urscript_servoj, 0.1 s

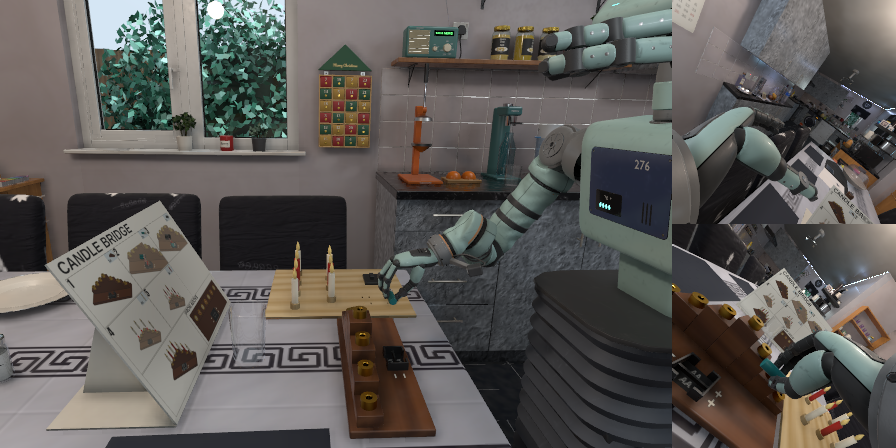R joints 29 22 -41 122 14 -100 82, 485 -75 120, 40 0 -92, 92 3 40, 9, tips 13 28 104, 19 50 105, 5 50 105. L joints 14 77 34 138 69 -85 157, 457 357 504, 85 -51 -15, -52 -86 -4, 81, tips 13 10 103, 18 -89 104, 3 -89 105. Torso joints 233. Base. Camera 637 672 464, -5 -96 -26, -100 5 2
servoj([0.5126, 0.3884, -0.7217, 2.1262, 0.2495, -1.7388, 1.4334]) # right
rq_move(227) # right
set_thumb([0.013, 0.028, 0.104]) # right
set_index([0.019, 0.050, 0.105]) # right
set_middle([0.005, 0.050, 0.105]) # right
servoj([0.2496, 1.3389, 0.5946, 2.4072, 1.1980, -1.4829, 2.7327]) # left
rq_move(0) # left
set_thumb([0.013, 0.010, 0.103]) # left
set_index([0.018, -0.089, 0.104]) # left
set_middle([0.003, -0.089, 0.105]) # left
set_torso([0.233])
set_base([0.000, 0.000, 0.0000])

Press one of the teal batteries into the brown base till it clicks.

servoj([0.5617, 0.2569, -0.7623, 1.9773, 0.2630, -1.7763, 1.4464]) # right
rq_move(255) # right
set_thumb([0.014, 0.042, 0.099]) # right
set_index([0.018, 0.042, 0.102]) # right
set_middle([0.005, 0.042, 0.101]) # right
servoj([0.2497, 1.3389, 0.5948, 2.4082, 1.1985, -1.4828, 2.7329]) # left
set_base([0.000, 0.000, 0.0001])
